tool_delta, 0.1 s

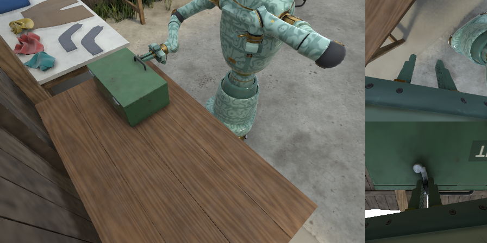R -243 729 984, -79 0 -61, 60 21 -77, 10. L 286 623 773, -5 98 -17, 30 17 94, 40. Base. Camera 863, -2 81 59, 100 2 0

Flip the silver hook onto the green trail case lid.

R500498499500501507499 L500500500
